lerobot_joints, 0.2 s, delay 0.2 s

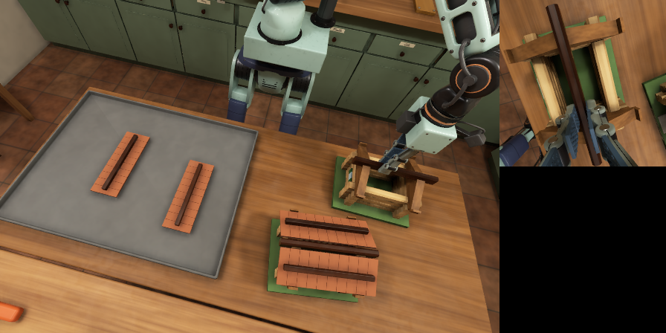R joints -34 35 10 90 -7 54 -42, 441 357 151, 2 1 -100, 100 -3 2, 13. Torso joints 414. Base. Camera 840 53 671, -49 -5 -87, -23 97 8
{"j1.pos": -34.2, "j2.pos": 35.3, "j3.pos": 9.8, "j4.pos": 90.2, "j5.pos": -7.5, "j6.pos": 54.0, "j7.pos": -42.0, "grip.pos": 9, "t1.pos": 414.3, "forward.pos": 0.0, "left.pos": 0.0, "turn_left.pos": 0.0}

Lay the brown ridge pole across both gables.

{"j1.pos": -34.4, "j2.pos": 35.1, "j3.pos": 9.8, "j4.pos": 89.9, "j5.pos": -7.5, "j6.pos": 54.4, "j7.pos": -41.8, "grip.pos": 0, "t1.pos": 414.1, "forward.pos": 0.0, "left.pos": 0.0, "turn_left.pos": 0.0}
